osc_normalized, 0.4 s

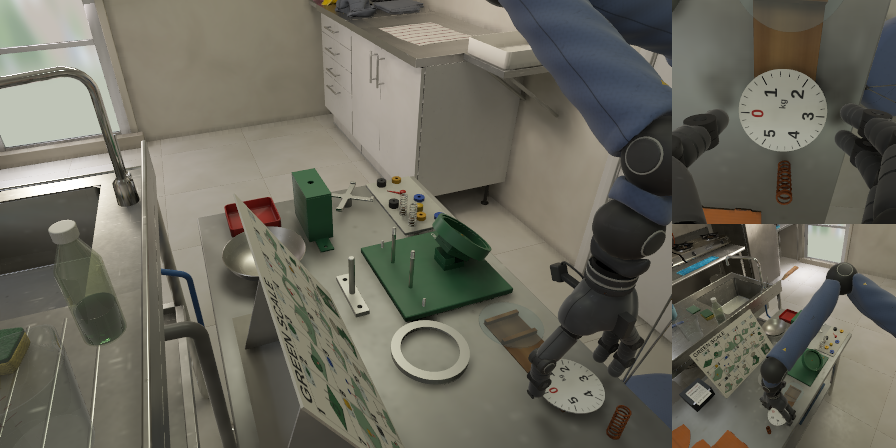R 668 59 44, 1 0 -100, -100 -4 -1, 113, tips 0 -69 177, 15 67 178, -15 67 178. Base. Camera 1150 414 650, -25 -79 -55, -95 32 -3

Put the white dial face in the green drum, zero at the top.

[0.002, -0.009, -0.111, 0.000, 0.000, 0.000, -0.48, 0.000, 0.000, 0.000, 0.000, 0.000, 0.000, 0.000, 0.000, 0.000, 0.000, 0.000, 0.000]
